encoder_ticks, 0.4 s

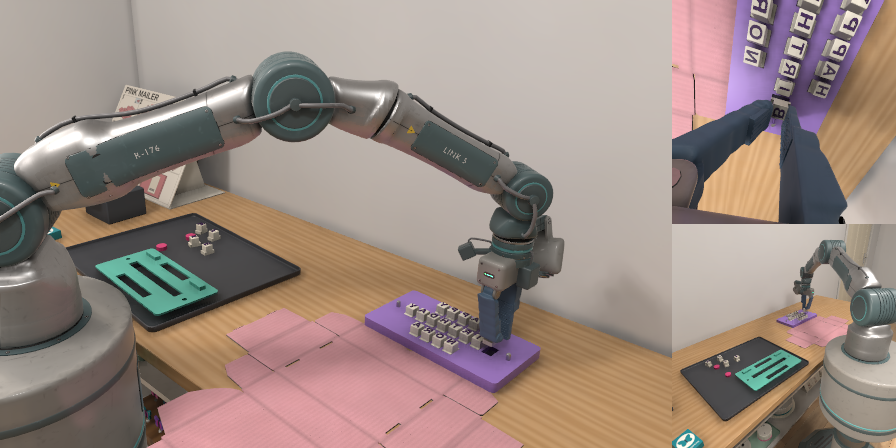R joints 27 64 55 0 61 55, 682 -330 819, -1 0 -100, 99 15 -1, 16. Torso joints 145. Base. Camera -66 -869 1371, 55 74 -38, 81 -59 2
2353,2771,2677,2045,2745,2670,16,145,0,0,2048

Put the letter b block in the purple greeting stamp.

2353,2787,2678,2045,2728,2670,0,145,0,0,2048
